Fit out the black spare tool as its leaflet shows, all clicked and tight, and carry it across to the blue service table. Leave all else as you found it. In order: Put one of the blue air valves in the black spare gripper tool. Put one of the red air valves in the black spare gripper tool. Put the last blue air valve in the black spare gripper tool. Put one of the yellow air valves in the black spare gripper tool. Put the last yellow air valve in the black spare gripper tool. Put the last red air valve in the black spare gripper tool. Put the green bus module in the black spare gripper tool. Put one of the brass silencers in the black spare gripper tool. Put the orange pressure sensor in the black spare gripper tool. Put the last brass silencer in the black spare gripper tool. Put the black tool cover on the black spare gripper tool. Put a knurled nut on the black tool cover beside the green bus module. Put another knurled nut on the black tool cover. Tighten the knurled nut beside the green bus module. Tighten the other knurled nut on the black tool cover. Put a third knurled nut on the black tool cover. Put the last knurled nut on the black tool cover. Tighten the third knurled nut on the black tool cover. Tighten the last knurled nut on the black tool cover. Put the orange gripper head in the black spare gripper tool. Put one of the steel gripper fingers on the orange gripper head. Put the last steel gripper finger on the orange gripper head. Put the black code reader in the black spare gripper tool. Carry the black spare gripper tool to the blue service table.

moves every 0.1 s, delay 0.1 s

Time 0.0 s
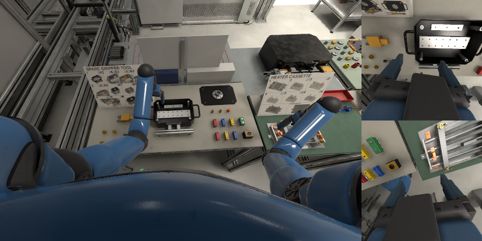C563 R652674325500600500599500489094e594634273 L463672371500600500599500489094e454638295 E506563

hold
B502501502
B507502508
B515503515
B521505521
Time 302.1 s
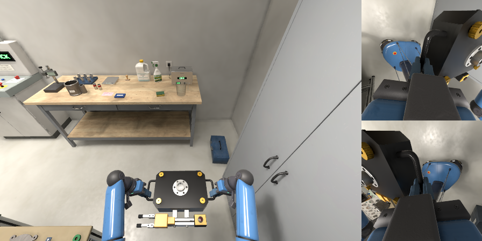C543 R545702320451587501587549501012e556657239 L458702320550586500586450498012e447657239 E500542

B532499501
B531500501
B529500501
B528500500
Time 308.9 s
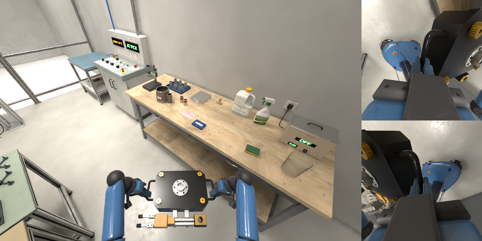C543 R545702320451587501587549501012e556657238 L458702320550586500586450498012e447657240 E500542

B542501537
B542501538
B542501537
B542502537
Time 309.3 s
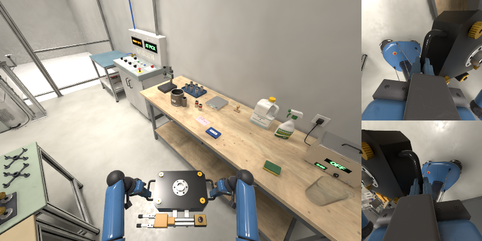C543 R545702320451587501587549501012e556657238 L458702320550586500586450498012e447657240 E500542

B541502537
B541501537
R501492497 B541501536
B541501536
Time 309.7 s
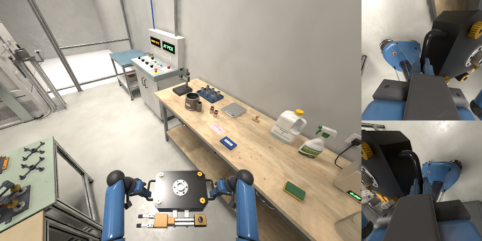C543 R545702320451587501587549501012e556657238 L458702320550586500586450498012e447657240 E500542

B540501535
B540501535
B539502535
B539501534
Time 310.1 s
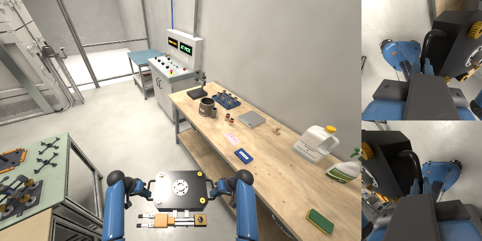C543 R545702320451587501587549501012e556657238 L458702320550586500586450498012e447657240 E500542

B538501533
B537501533
B536501532
B535501531
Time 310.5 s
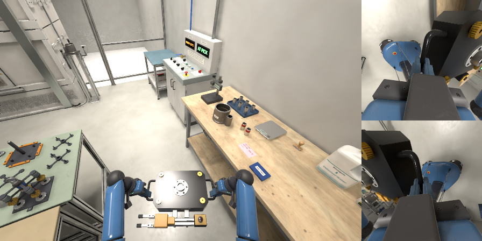C543 R545702320451587501587549501012e556657238 L458702320550586500586450498012e447657240 E500542

B535501531
B534501530
B533501529
B532501528
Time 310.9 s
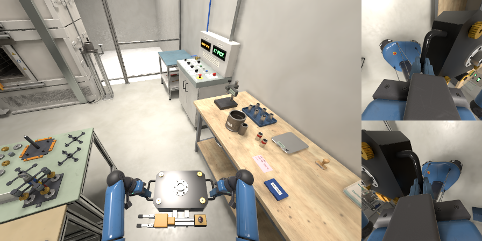C543 R545702320451587501587549501012e556657238 L458702320550586500586450498012e447657240 E500542

B531501527
B529500526
B528500525
B527501524
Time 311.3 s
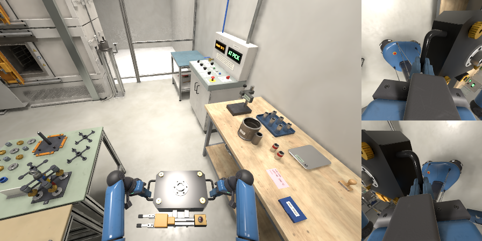C543 R545702320451587501587549501012e556657241 L458702320550586500586450498012e447657241 E500542

B526501523
B525500522
B524500521
B522501519
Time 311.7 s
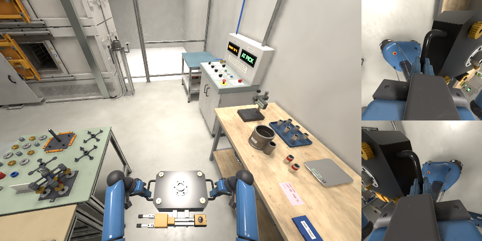C543 R545702320451587501587549501012e556657239 L458702320550586500586450498012e447657240 E500542

B521501518
B519500517
B518500516
B516500515
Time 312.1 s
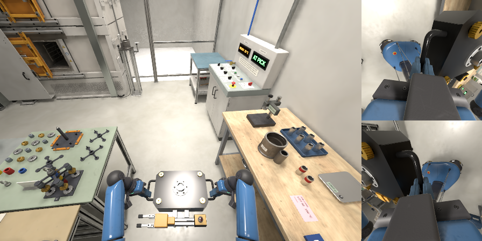C543 R545702320451587501587549501012e556657239 L458702320550586500586450498012e447657240 E500542

B515500514
B514500512
B513500510
B510500509
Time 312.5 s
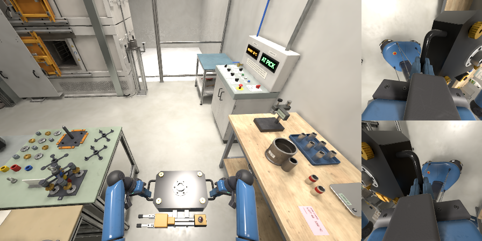C543 R545702320451587501587549501012e556657240 L458702320550586500586450498012e447657241 E500542

B509500508
B508500507
B506500505
B504500504
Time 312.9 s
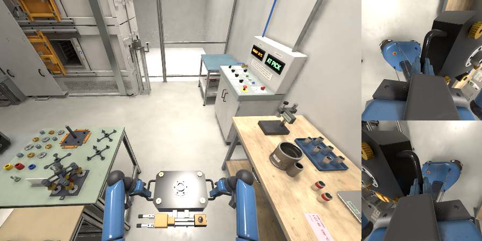C543 R545702320451587501587549501012e556657240 L458702320550586500586450498012e447657241 E500542

hold
hold
hold
R502491496501500500500
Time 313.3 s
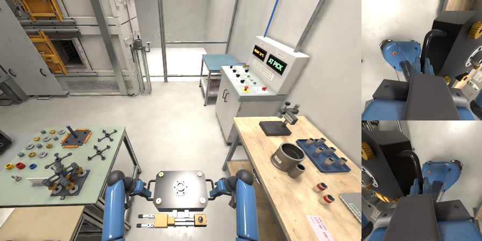C543 R545702320451587501587549501012e556657241 L458702320550586500586450498012e447657241 E500542

hold
B502500500
B503500500
B504500500
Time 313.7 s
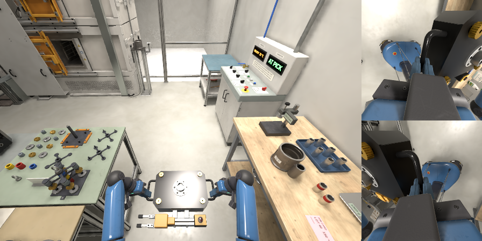C543 R545701320451587502587549501012e556657241 L458702320550586501586450498012e447657242 E500542

B505500500
B507500500
B508500500
B509500500
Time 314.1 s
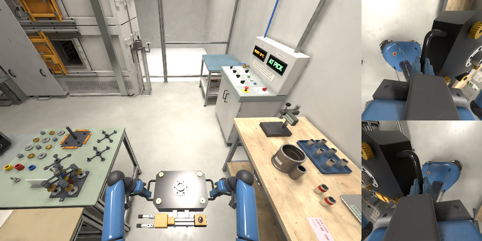C543 R545701320451587501587549501012e556657240 L458702320550586501586450498012e447657241 E500542

B510500500
B512500499
B513500499
B514500500
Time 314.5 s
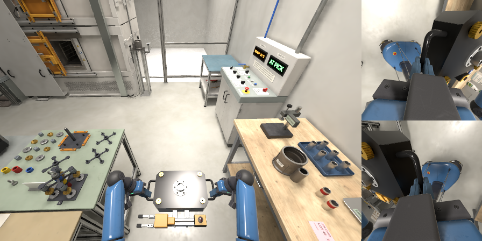C543 R545701320451587501587549501012e556657240 L458702320550586501586450498012e447657241 E500542

B515500500
B516500500
B518500500
B519500500
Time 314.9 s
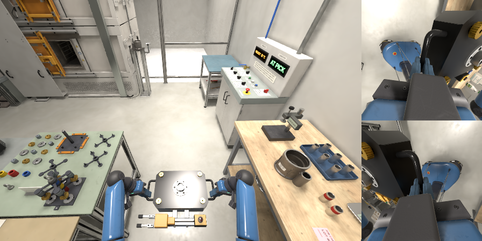C543 R545701320451587501587549501012e556657240 L458702320550586501586450498012e447657240 E500542

B520499499
B521499499
B522500500
B523500500
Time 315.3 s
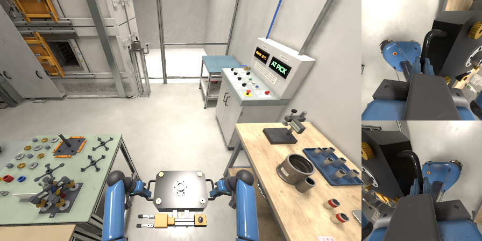C543 R545701320451587501587549501012e556657239 L458702320550586501586450498012e447657240 E500542

B524500499
B525500499
B526500500
B527500500
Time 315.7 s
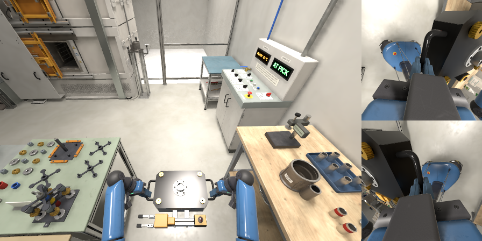C543 R545701320451587501587549501012e556657239 L458702320550586501586450498012e447657240 E500542

B528500499
B529500499
B530500500
B531500500
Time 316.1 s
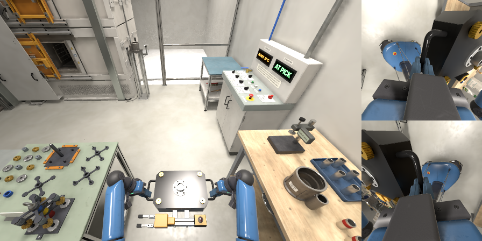C543 R545702320451587501587549501012e556657239 L458702320550586501586450498012e447657240 E500542

B532499499
B532499499
B533500499
B534500499
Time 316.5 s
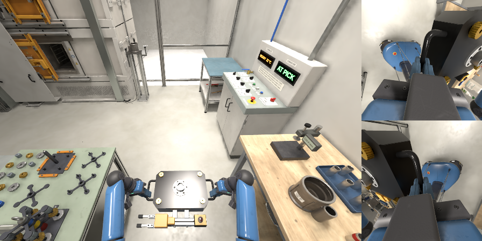C543 R545702320451587501587549501012e556657239 L458702320550586501586450498012e447657239 E500542

B535500500
B536500500
B536500499
B537499499
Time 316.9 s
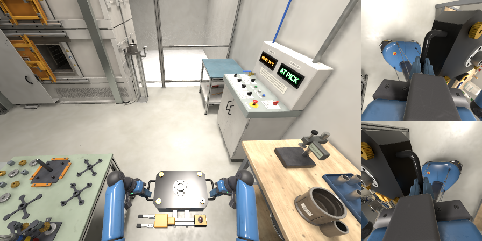C543 R545701320451587501587549501012e556657239 L458702320550586501586450498012e447657239 E500542

B538500499
B538500499
B538500499
B539499500
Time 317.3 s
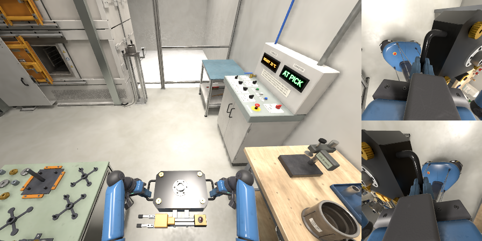C543 R545702320451587501587549501012e556657238 L458702320550586501586450498012e447657239 E500542

B540500500
B540500499
B540500499
B541499499
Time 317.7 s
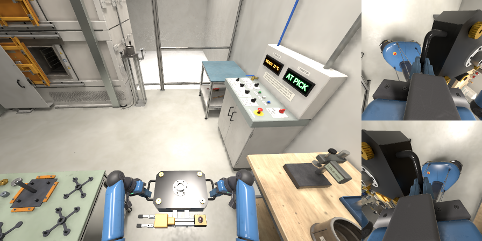C543 R545701320451587501587549501012e556657238 L458702320550586501586450498012e447657239 E500542

B541500499
B542500499
B542500500
B542499500
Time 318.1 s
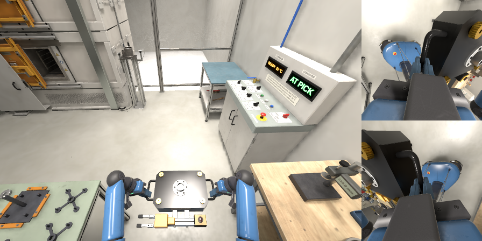C543 R545701320451587501587549501012e556657238 L458702320550586501586450498012e447657239 E500542

B542500499
B542500499
B542500499
B542499499
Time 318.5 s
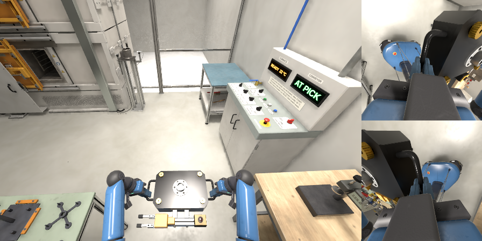C543 R545702320451587501587549501012e556657240 L458702320550586501586450498012e447657241 E500542

B543500499
B543500499
B542500499
B542499500
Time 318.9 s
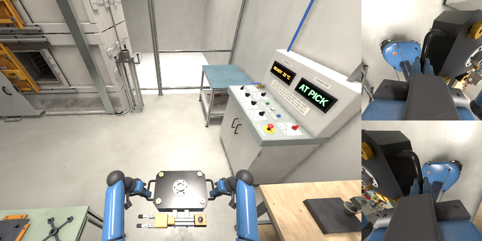C543 R545702320451587501587549501012e556657240 L458702320550586501586450498012e447657241 E500542

B543499500
B543500499
B542500499
B541500499
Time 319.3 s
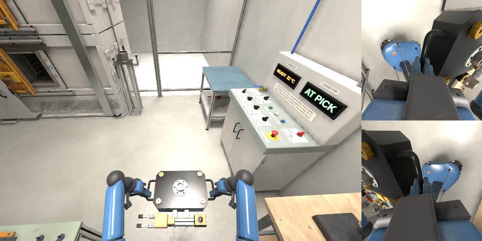C543 R545702320451587501587549501012e556657240 L458702320550586501586450498012e447657241 E500542

B541500499
B541500499
B541499499
B541499499
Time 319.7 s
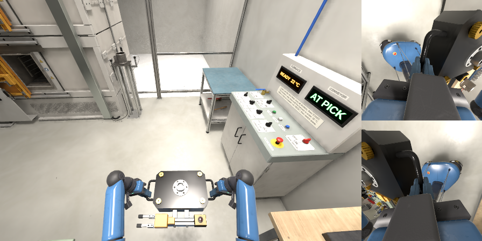C543 R545701320451587501587549501012e556657238 L458702320550586501586450498012e447657239 E500542

B540500500
B540500500
B539500499
B539500499
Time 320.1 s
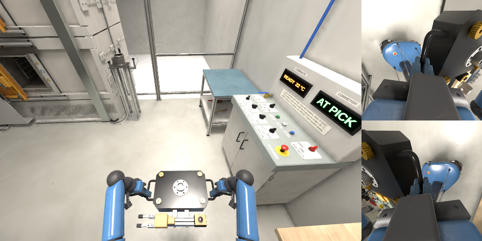C543 R545702320451587501587549501012e556657238 L458702320550586501586450498012e447657239 E500542

B538500499
B537499499
B537499499
B537500500
